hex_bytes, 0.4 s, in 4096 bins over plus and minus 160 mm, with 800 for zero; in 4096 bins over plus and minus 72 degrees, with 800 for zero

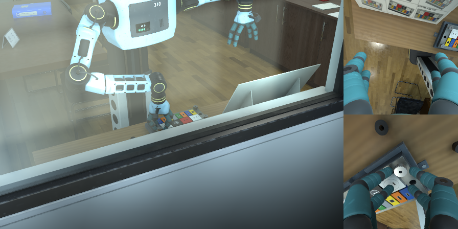R -73 903 1452, 2 99 17, -99 -1 14, 27, tips 18 -21 131, 19 22 131, -19 21 131, -19 -21 131. L 303 628 1722, 0 100 0, -81 0 -59, 112, tips 19 66 131, 19 -66 131, -19 -66 131, -19 66 131. Base. Camera 966, -1 51 86, 100 3 0

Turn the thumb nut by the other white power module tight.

802801807800800800D0C80083F8008007C48018007C38008008457FF800800800800800800000800800800800800800800800800800800800800800800
